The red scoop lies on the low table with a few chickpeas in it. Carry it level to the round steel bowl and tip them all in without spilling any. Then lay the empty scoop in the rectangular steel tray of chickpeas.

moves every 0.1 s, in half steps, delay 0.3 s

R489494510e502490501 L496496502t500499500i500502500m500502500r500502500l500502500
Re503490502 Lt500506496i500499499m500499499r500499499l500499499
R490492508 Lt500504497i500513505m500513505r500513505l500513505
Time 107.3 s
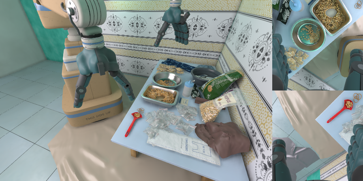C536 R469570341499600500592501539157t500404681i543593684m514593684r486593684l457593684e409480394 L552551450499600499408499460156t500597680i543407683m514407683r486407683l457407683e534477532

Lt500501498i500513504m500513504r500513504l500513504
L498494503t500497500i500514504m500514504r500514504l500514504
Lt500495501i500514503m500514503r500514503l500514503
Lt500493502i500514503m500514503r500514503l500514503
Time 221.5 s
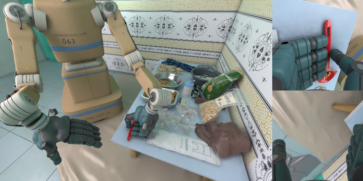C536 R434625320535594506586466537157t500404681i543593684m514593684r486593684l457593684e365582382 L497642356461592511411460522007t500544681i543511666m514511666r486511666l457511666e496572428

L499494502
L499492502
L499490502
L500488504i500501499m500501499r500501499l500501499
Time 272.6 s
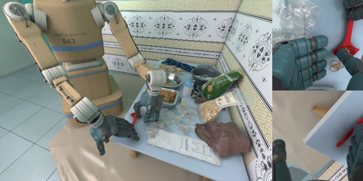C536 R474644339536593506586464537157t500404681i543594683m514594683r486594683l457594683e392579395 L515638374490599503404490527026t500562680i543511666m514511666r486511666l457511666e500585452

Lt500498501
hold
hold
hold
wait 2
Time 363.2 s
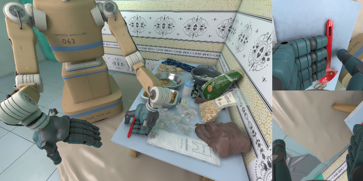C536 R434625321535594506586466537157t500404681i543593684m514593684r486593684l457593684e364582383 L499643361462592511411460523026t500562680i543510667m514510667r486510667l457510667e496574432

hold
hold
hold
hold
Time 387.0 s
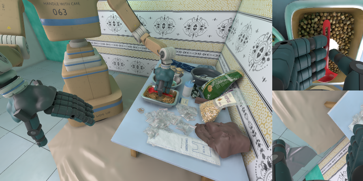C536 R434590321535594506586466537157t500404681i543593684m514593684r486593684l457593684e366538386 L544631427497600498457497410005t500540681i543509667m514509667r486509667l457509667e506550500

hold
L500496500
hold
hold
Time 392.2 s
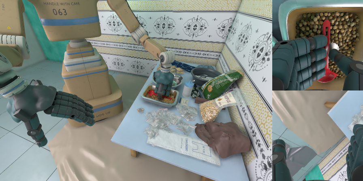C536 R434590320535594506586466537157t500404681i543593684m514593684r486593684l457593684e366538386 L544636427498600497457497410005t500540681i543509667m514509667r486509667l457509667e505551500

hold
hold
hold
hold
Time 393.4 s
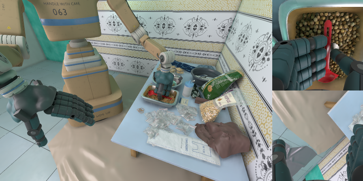C536 R434590320535594506586466537157t500404681i543593684m514593684r486593684l457593684e366538386 L544636427498600497457497410011t500546682i543509667m514509667r486509667l457509667e505551500

Lt500506499i500500499m500500499r500500499l500500499
Lt500505499
Lt500505500
Lt500505500
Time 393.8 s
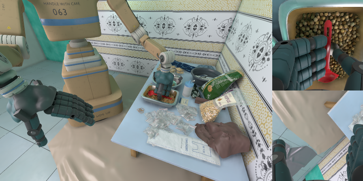C536 R434590320535594506586466538157t500404681i543593684m514593684r486593684l457593684e366538386 L544636427498600497457497410018t500553681i543509668m514509668r486509668l457509668e505551500

hold
Lt500503499
hold
hold
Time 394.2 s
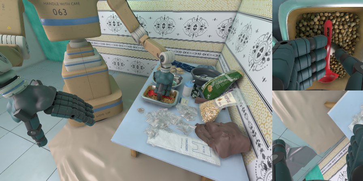C536 R434590320535594506586466537157t500404681i543593684m514593684r486593684l457593684e366538386 L544636427498600497457497410023t500557681i543509667m514509667r486509667l457509667e505551500

hold
L499488502
L499480502
L500468504
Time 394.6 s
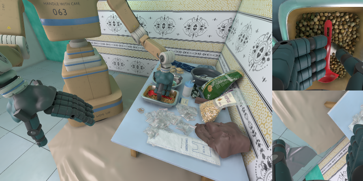C536 R434590320535594506586466537157t500404681i543593684m514593684r486593684l457593684e366538386 L544636427498600497457497410024t500559680i543509667m514509667r486509667l457509667e505551500

L500456507
L499440509
L496428510
L488420511
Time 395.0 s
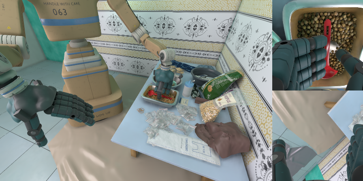C536 R434590320535594506586466537157t500404681i543593684m514593684r486593684l457593684e366538386 L544630427498600497457497410024t500559680i543509667m514509667r486509667l457509667e507550502

L475416513
L461420513
L448428514
L442442517
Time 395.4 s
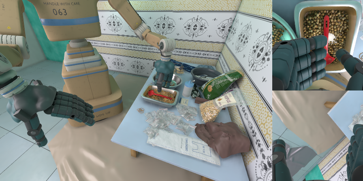C536 R434590320535594506586466537157t500404681i543593684m514593684r486593684l457593684e366538386 L542614430499600497457497410024t500559680i543509667m514509667r486509667l457509667e512545510

L440456516
L446468513502500501500
L455478511
L470486507
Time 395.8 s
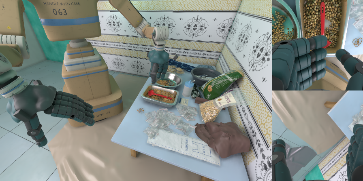C536 R434590320535594506586466537157t500404681i543593684m514593684r486593684l457593684e366538386 L530601433499600497457497410024t500559680i543509667m514509667r486509667l457509667e513543516

L481490504
L491494504
L496496502
hold
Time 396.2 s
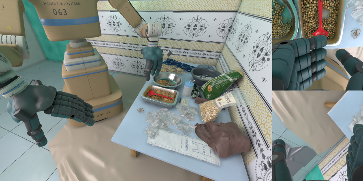C536 R434590320535594506586466537157t500404681i543593684m514593684r486593684l457593684e366538386 L523598434499600498457497410024t500559680i543509667m514509667r486509667l457509667e510544518

hold
hold
hold
hold
hold
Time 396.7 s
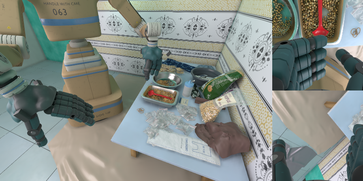C536 R434590320535594506586466538157t500404681i543593684m514593684r486593684l457593684e366538386 L523598435499600498457497410024t500559680i543509667m514509667r486509667l457509667e510544518

hold
hold
hold
hold
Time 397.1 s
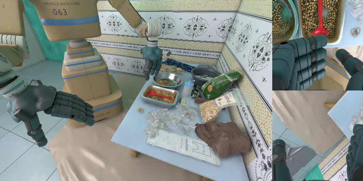C536 R434590320535594506586466537157t500404681i543593684m514593684r486593684l457593684e366538386 L523598435499600498457497410024t500559680i543509667m514509667r486509667l457509667e511544518

hold
hold
hold
hold
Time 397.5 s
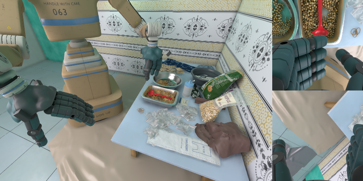C536 R434590320535594506586466537157t500404681i543593684m514593684r486593684l457593684e366538386 L523598435499600498457497410024t500559680i543509667m514509667r486509667l457509667e511544518

hold
hold
hold
hold
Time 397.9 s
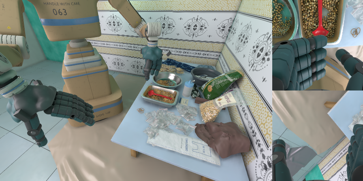C536 R434590320535594506586466537157t500404681i543593684m514593684r486593684l457593684e366538386 L523598435499600498457497410024t500559680i543509667m514509667r486509667l457509667e511544518

done
